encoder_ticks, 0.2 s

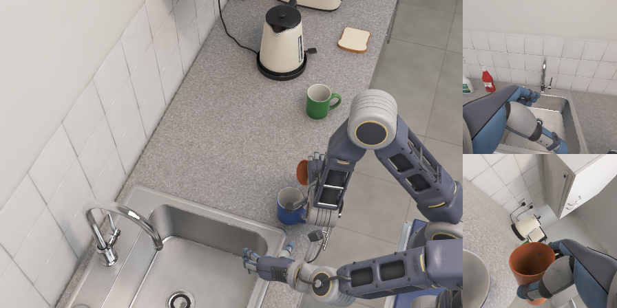R joints 9 37 20 138 82 -80 -13, 573 -263 1059, 10 -52 -85, 31 -79 52, 62, tips 13 2 105, 18 77 105, 3 77 105, -11 73 102. L joints 4 -10 -8 143 -77 -25 123, 588 100 1256, 33 -70 -64, -88 -48 7, 81, tips 13 10 103, 18 -89 104, 3 -89 105, -11 -90 102. Torso joints 666. Camera 414 657 2444, 24 -53 -81, -93 -35 -4
2149,2472,2277,3621,2982,1142,1897,62,13,2,105,18,77,105,3,77,105,-11,73,102,2098,1937,1960,3679,1170,1760,3453,81,13,10,103,18,-89,104,3,-89,105,-11,-90,102,666

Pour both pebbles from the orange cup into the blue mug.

2111,2480,2288,3631,3040,1108,1866,48,14,21,104,18,68,106,3,71,104,-10,71,102,2098,1937,1960,3679,1170,1759,3453,81,13,10,103,18,-89,104,3,-89,105,-11,-90,102,666
